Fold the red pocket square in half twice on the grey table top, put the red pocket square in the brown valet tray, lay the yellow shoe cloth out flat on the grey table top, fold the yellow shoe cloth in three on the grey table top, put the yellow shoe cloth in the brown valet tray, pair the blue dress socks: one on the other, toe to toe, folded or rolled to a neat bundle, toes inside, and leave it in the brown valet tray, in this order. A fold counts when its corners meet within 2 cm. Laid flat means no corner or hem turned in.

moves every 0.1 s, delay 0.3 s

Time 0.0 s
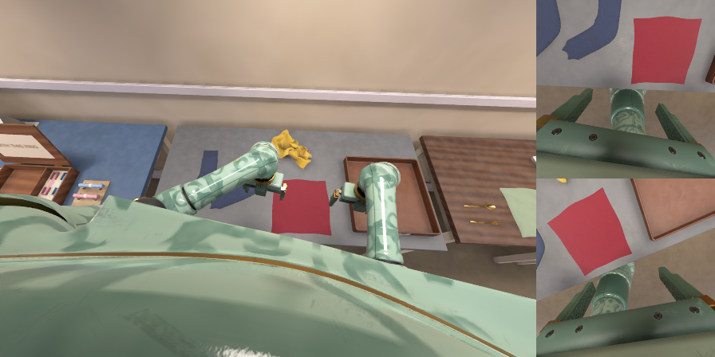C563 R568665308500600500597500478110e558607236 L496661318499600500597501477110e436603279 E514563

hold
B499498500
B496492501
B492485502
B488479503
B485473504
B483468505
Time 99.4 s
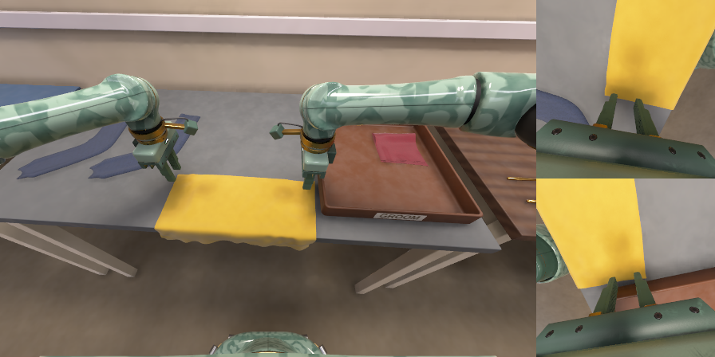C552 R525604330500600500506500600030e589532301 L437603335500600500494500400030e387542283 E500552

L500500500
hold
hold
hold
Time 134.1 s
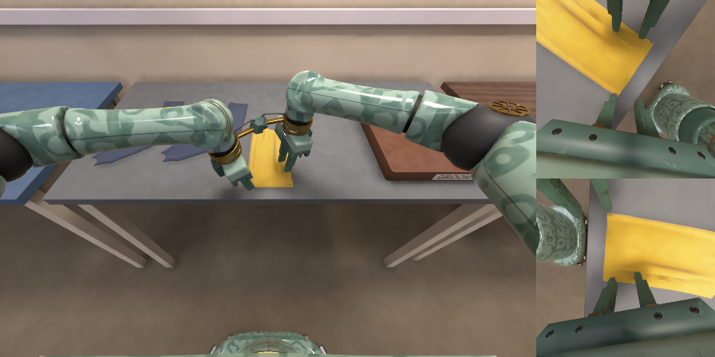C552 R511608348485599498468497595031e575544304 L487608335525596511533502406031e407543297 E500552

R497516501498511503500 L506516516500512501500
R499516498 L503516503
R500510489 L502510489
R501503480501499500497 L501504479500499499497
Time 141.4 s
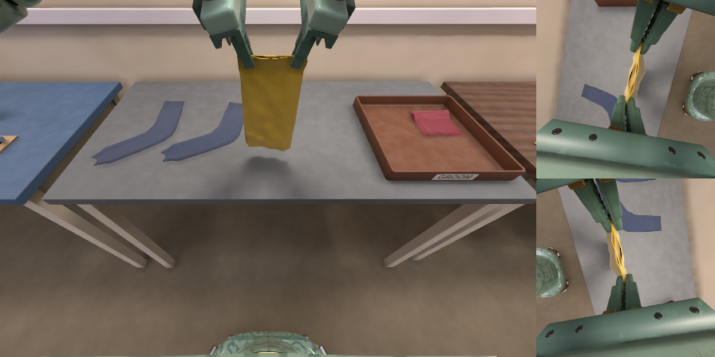C552 R513541356476591533499465594003e585506297 L490541356524591533500534406004e419510298 E500552

R501500499
hold
hold
hold
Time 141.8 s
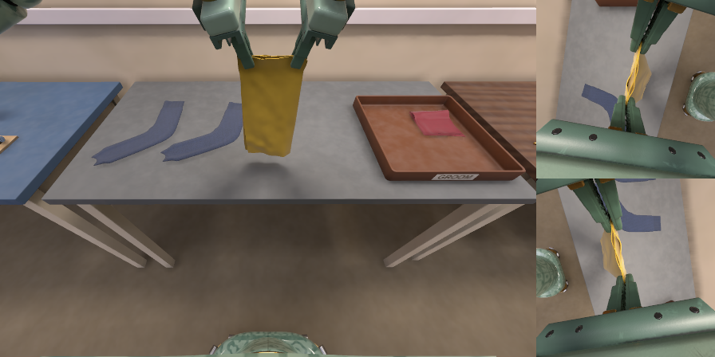C552 R513542356476591534499465594003e585506297 L490541356524591534500535406004e419510298 E500552

hold
hold
hold
hold
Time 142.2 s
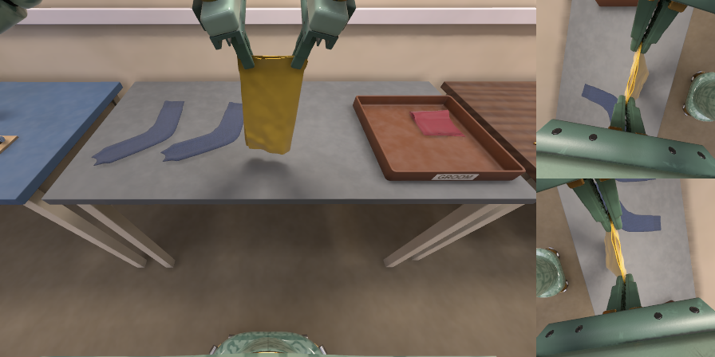C552 R513542356476591534499465594003e585506297 L490541356524591534500535406004e419510298 E500552

hold
hold
L500499499
hold
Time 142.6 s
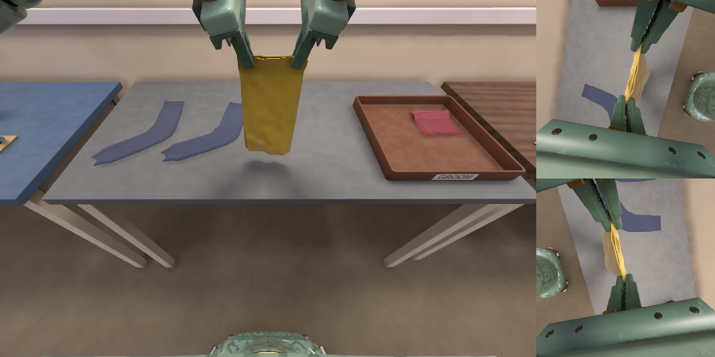C552 R513542356476591534499465594003e585506297 L490541356524591534500535406004e419510298 E500552

hold
hold
hold
hold
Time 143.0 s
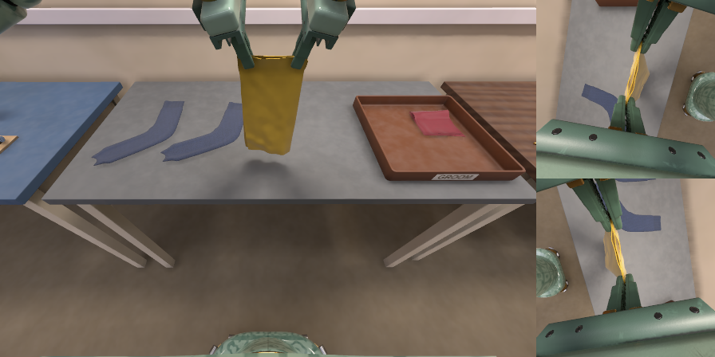C552 R513542356476591534499465594003e585506297 L490541356524591534500535406004e419510298 E500552

hold
hold
hold
hold
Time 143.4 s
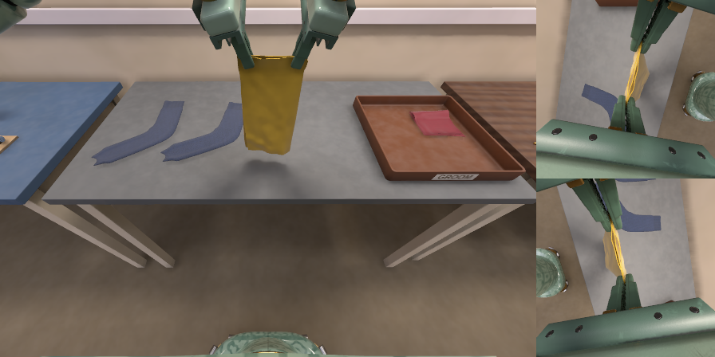C552 R513542356476591534499465594003e585506297 L490541356524591534500535406004e419510298 E500552

hold
hold
hold
hold
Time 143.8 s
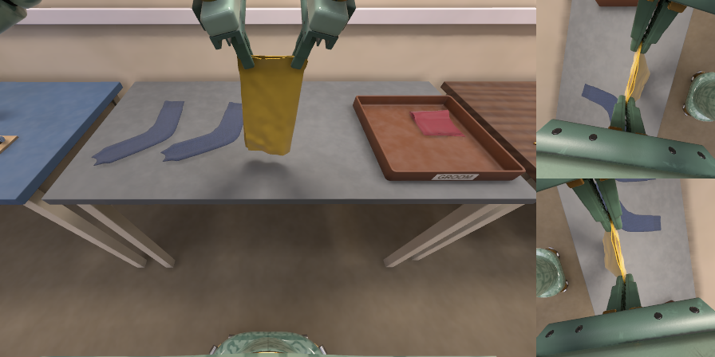C552 R513542356476591534499465594003e585506297 L490541356524591534500535406004e419510298 E500552

B500499500
B502495500
B505490500
B507486500
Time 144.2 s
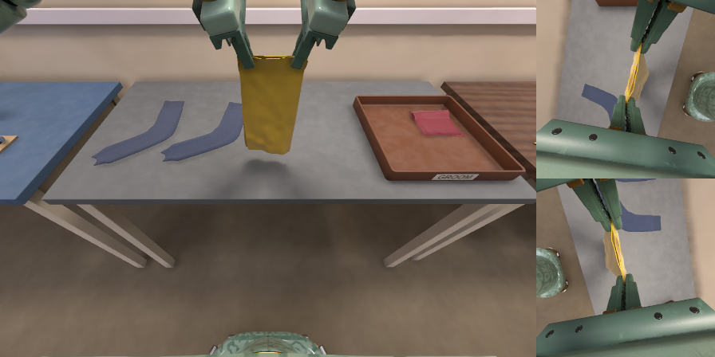C552 R513542356476591534499465594003e585506297 L490541356524591534500535406004e419510298 E500552

L501500500 B509481500
B511476500
B513472500
B515469500
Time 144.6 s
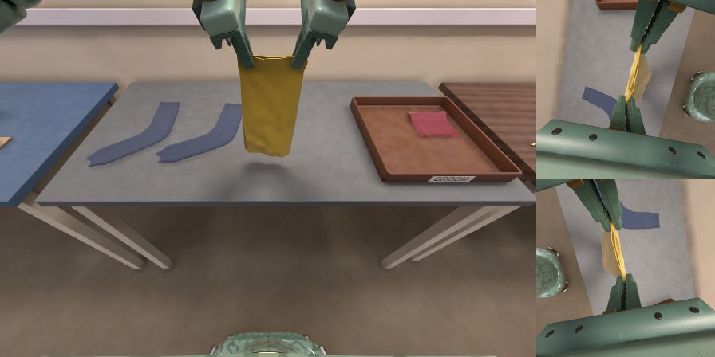C552 R513542356476591534499465594003e584506296 L490541356524591534500535406004e418510298 E500552

B517465500
B518462500
B519460500
B521458500
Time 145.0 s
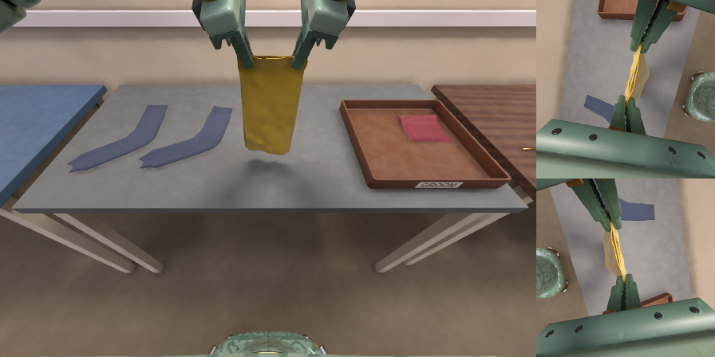C552 R513542356476591534499465594003e583506296 L490541355524591534500535406004e417510297 E500552

B522456500
B522454500
B522454500
B522454501
